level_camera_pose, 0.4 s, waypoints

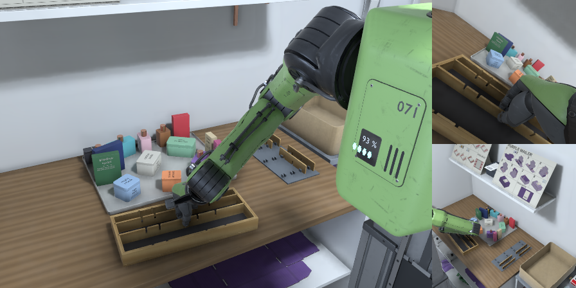R -65 628 761, -2 100 9, -40 -9 91, 0, tips 14 39 125, 21 54 126, 5 54 127, -10 40 66. Base. Camera 662, 1 48 88, 100 -2 0
R484657440498600509460491591000t500500500i500500500m500500500r500500500 B500500500

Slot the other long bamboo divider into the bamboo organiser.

R484657441498600509460491591017t498487499i500507501m500508500
